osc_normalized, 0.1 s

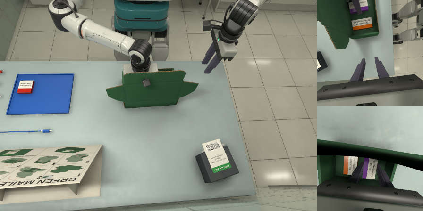R 516 -22 44, -1 0 -100, 5 -100 0, 49. L 482 251 169, 0 -9 -100, -100 -4 0, 36. Base. Camera 923 -36 781, -40 11 -91, 7 99 9

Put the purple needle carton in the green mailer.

[0.001, 0.000, -0.045, 0.000, -0.005, 0.000, 0.27, 0.000, 0.000, 0.000, 0.000, 0.000, 0.000, 0.43, 0.000, 0.000, 0.000]
